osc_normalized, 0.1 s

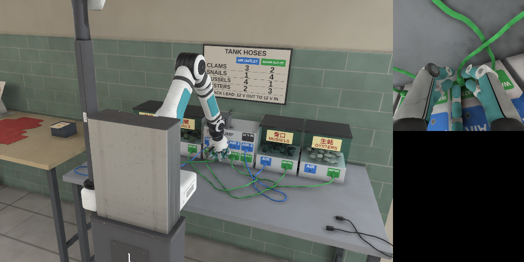R 658 -62 54, 46 0 -89, 84 33 43, 28, tips 0 -25 147, 21 -7 146, 14 18 146, -14 11 145, -18 -8 145. Base. Camera -839 -469 751, 88 32 -34, 35 -94 2

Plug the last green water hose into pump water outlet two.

[-0.027, 0.001, 0.009, 0.000, 0.000, 0.000, 0.30, 0.000, 0.000, 0.000, 0.000, 0.000, 0.000, 0.000, 0.000, 0.000, -0.006, 0.023, 0.001, 0.000, 0.000, 0.000, 0.000, 0.000, 0.000]
